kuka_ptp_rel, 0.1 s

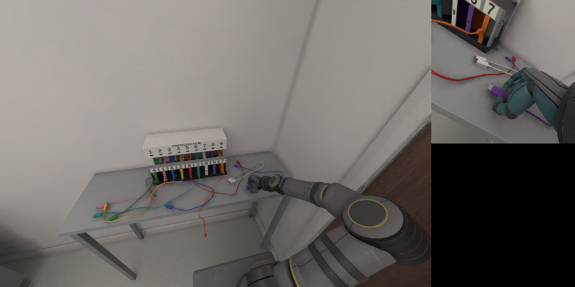R joints 93 41 65 125 -8 7 -25, 454 -133 866, 10 26 -96, 99 -10 7, 5, tips 15 26 91, 15 50 92, 6 38 53. Torso joints 515. Base. Camera 25 140 1503, 79 -17 -59, -21 -98 0

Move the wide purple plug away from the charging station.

PTP_REL {A1 -0.18, A2 0.09, A3 -0.18, A4 0.00, A5 -0.04, A6 -0.14, A7 -0.02}
GRIP(0.0)
